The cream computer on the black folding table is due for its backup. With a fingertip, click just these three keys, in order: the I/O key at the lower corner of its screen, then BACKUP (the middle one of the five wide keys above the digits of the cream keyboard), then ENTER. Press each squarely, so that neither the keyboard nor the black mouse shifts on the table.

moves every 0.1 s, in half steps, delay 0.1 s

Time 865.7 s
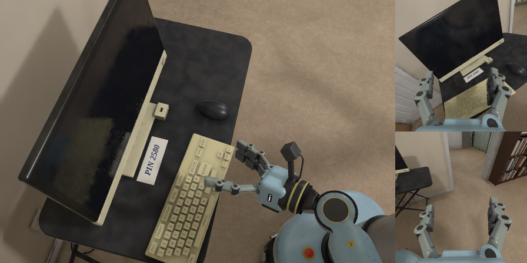C565 R687670433427539556560498580104e774616344 L516668308419530551559544568104e585641203

hold
R500504500 L500504500
R500516500e500516500 L500516500e500516500
R500532500e501530503 L500532500e498532499
R500546500e500544500 L500546500e500542500
R500554500e493556495 L500554500e506544502
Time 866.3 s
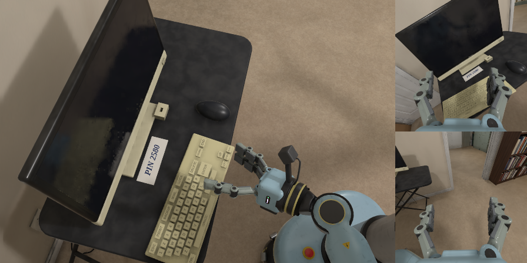C565 R687675433427539556560498580104e774620344 L516674308419530551559544568104e585645203

R500548500e497548497 L501548498e504542502
R500542500e499540502 L501540498e500540500
R500540500e501536503 L500540500e498538499
R500540500e501534503 L500540500e497538501
R500538500e502534505 L500540500e498538499
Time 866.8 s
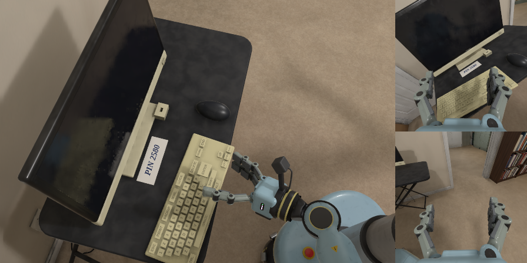C565 R687688433427539556560498580104e773633343 L517686308419530551559544568104e586656204

R500536500e504530506 L500536500e496538498
R500526500e509516515 L500526500e488534497
R498512499e508504512 Le489518495
L500502500
hold
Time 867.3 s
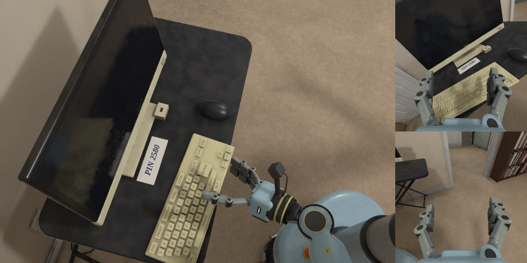C565 R686695433427539556560498580104e774638346 L517693308419530551559544568104e584665203

R503500499
hold
L499502502500500500460
L494506519501500498460
L490510541499502497460
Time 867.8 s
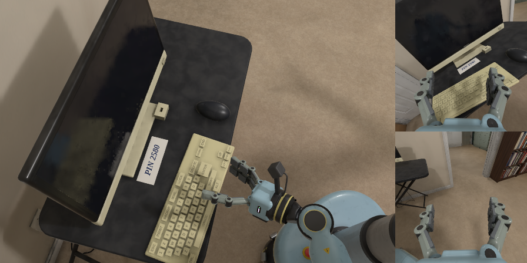C565 R687694433427539556560498580104e774638346 L516693308419530551559543568098e584665203

L485514567498504495460
L484516586499504493460
L483516595499504493460
L484516597499506493460
L487518596499506491463
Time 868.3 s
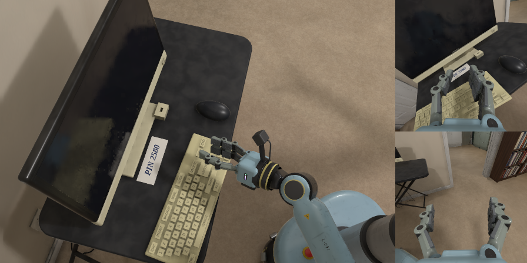C565 R687694433427539556560498580104e774638346 L512697327422534552562542566037e589679224

L487518594499506491500
L489516597499506493500
L489516597499506493500
L487516596499506491500
L487516594499506493500
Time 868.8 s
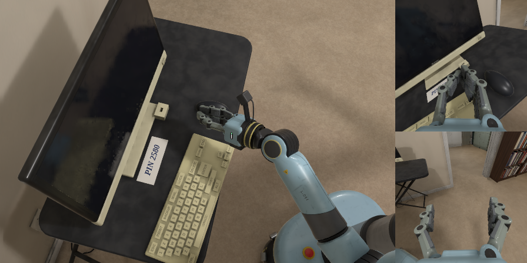C565 R687695433427539556560498580104e774638346 L508703357427540556568538563000e589686253

L486518593499506493500
L484518593499504493500
L481518594499504493500
L477520592499506491500
L470522589499506491500
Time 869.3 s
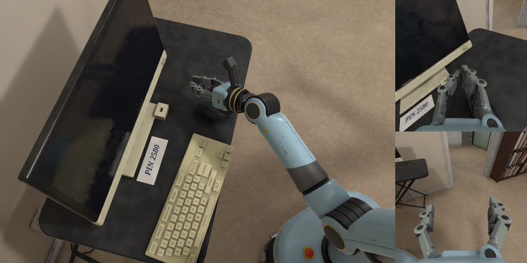C565 R687695433427539556560498580104e774638346 L504708383432545558573534559000e584682279

L464524583497504492500
L461524568499504493500
L462520551499504493500
L466516531
L472512517
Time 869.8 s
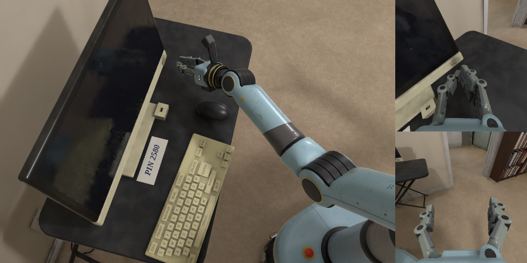C565 R687695433427539556560498580104e774638346 L494713403437549560577530556000e571670300

L485508505
L494502500
hold
hold
hold
L497502501501500498500
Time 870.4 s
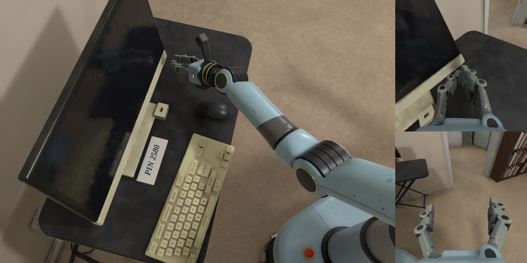C565 R687695433427539556560498580104e774638346 L491715404437550560577530556000e567666304

L493504501
L490504503
L492506503
L492504503
L491504505
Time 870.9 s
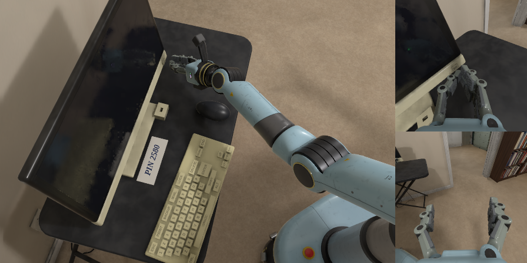C565 R687695433427539556560498580104e774638346 L490716405438550560578529556000e566664306

L491504505
L492504503
L492504503
L492504503
L490502504
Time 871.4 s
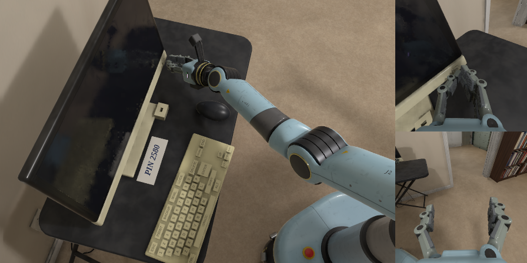C565 R687695433427539556560498580104e774638346 L487718406438550560578529556000e563660309

L488502502
L488500502
L490502503
L493500501
L500500500
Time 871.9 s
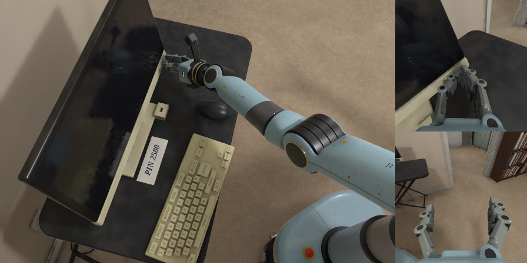C565 R687694433427539556560498580104e774638346 L485718407438550560578529556000e560654313

hold
hold
hold
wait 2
L515494485499498497500
L532492470498496495500
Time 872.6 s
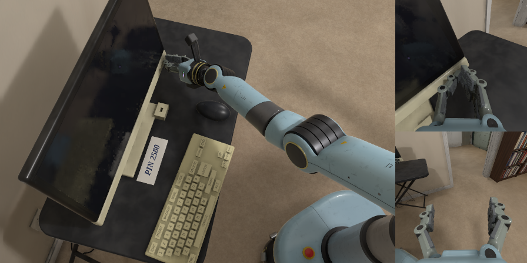C565 R687695433427539556560498580104e774638346 L485718407438550560578529556000e560654313

L544492462496496494500
L535486436494492493500
L525486398494488489500
L517486369493486486500
L503488350493484486500
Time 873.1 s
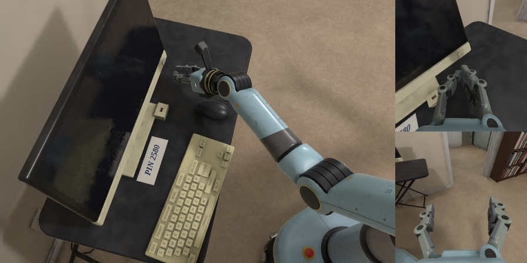C565 R687695433427539556560498580104e774638346 L493715391438557553576526560000e571674294

L490492340491482485500
L480494336489482485500
L474496336490482483500
L472500335490482483500
L473502333487482484500
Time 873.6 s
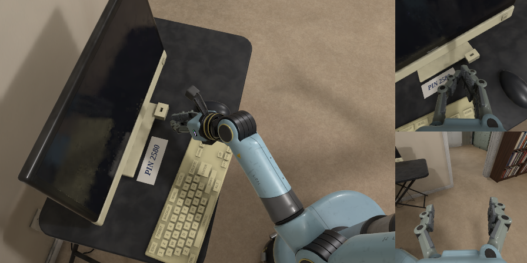C565 R687695433427539556560498580104e774638346 L490712348440570539569521569000e565680258

L475508334487482484500
L476514343490482483500
L479522362491484485500
L484526392492486488500
L492526436493492491500
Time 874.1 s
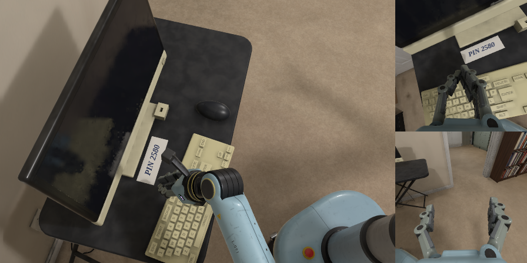C565 R687694433427539556560498580104e774638346 L484715306446581523560518578000e547659221

L497522471496496494500
L500512489
hold
hold
hold
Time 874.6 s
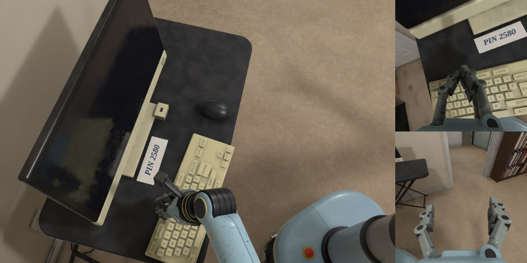C565 R687695433427539556560498580104e774638346 L483720297449584518558518580000e544653216

L503484519501502503500
L507468542502506505500
L512468570505508509500
L516476593506510511500
L519484607506512511500
